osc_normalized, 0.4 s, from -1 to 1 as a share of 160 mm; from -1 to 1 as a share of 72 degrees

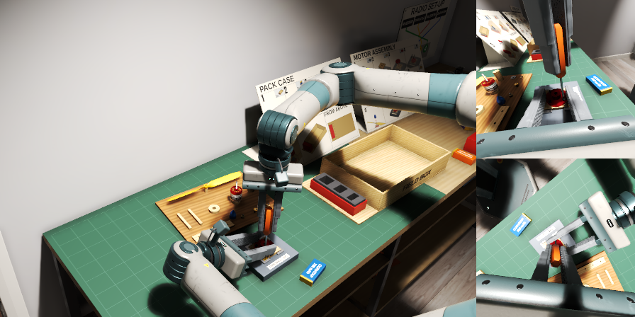R 539 -99 124, -1 1 -100, 97 25 -1, 20. L 547 -113 48, -47 -80 -37, -86 51 0, 45. Base. Camera 392 681 835, 23 -80 -56, -95 -31 5

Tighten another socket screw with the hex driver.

[-0.001, 0.002, 0.047, -0.001, 0.002, 0.083, 1.00, 0.000, 0.000, 0.000, 0.000, 0.000, 0.000, 0.30, 0.000, 0.000, 0.000]
